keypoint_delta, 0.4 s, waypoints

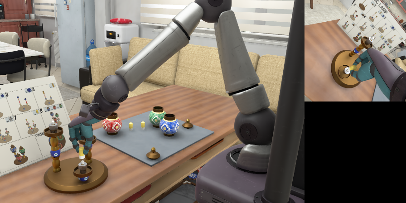R -205 441 849, -1 100 0, -89 0 45, 4, tips 15 33 124, 16 60 125, 7 45 63, -10 43 56, -22 42 51. Base. Camera 566, 1 31 95, 100 -2 0

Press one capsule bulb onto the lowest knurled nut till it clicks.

R502500501495500502503500498t501511497i502489496m500500500r500500500l501500500 B500500500
